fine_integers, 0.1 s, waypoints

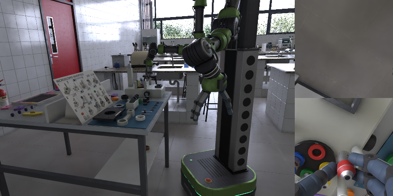R 435 -385 163, 18 7 -98, -2 100 6, 12, tips 0 -15 145, 12 15 146, -12 14 146. L 442 594 175, 0 0 -100, -100 0 0, 126, tips 0 75 145, 12 -74 147, -12 -74 147. Base. Camera 840 1204 438, -23 -93 -27, -97 25 -4
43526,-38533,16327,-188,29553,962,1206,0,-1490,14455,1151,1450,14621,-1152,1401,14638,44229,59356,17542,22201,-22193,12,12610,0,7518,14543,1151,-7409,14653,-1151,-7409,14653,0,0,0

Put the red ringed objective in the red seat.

44984,-43223,14197,1140,29488,699,0,0,-343,13999,1152,482,14275,-1152,472,14307,44254,59368,17522,22209,-22202,3,12610,0,7519,14542,1151,-7410,14652,-1152,-7410,14652,8,26,-1
